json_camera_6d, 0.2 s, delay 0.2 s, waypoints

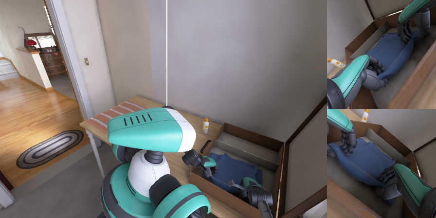R 388 410 773, 0 77 64, 47 -56 68, 22, tips 15 28 125, 21 65 125, 4 65 125, -12 66 121, -28 68 110. L 257 362 859, 17 86 49, -86 37 -35, 24, tips 15 -27 124, 21 -66 126, 4 -66 125, -13 -67 121, -27 -69 109. Base. Camera 785, -1 -86 -50
{"right": {"position": [0.388, 0.410, 0.773], "rotation": [-0.885, -0.299, 0.358, 0.466, -0.561, 0.684], "gripper": 0.022, "thumb": [0.015, 0.028, 0.125], "index": [0.021, 0.065, 0.125], "middle": [0.004, 0.065, 0.125], "ring": [-0.012, 0.066, 0.121], "little": [-0.028, 0.068, 0.110]}, "left": {"position": [0.257, 0.362, 0.859], "rotation": [0.479, 0.360, -0.801, -0.862, 0.366, -0.351], "gripper": 0.024, "thumb": [0.015, -0.027, 0.124], "index": [0.021, -0.066, 0.126], "middle": [0.004, -0.066, 0.125], "ring": [-0.013, -0.067, 0.121], "little": [-0.027, -0.069, 0.109]}, "base": [0.000, 0.000, 0.000]}

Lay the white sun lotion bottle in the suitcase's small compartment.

{"right": {"position": [0.385, 0.404, 0.764], "rotation": [-0.887, -0.298, 0.353, 0.463, -0.566, 0.682], "gripper": 0.033, "thumb": [0.015, 0.022, 0.125], "index": [0.021, 0.072, 0.126], "middle": [0.004, 0.072, 0.125], "ring": [-0.012, 0.072, 0.121], "little": [-0.028, 0.074, 0.110]}, "left": {"position": [0.252, 0.357, 0.848], "rotation": [0.479, 0.356, -0.802, -0.860, 0.372, -0.349], "gripper": 0.034, "thumb": [0.015, -0.021, 0.124], "index": [0.021, -0.072, 0.126], "middle": [0.004, -0.073, 0.125], "ring": [-0.013, -0.073, 0.121], "little": [-0.027, -0.075, 0.109]}, "base": [0.000, 0.000, 0.000]}
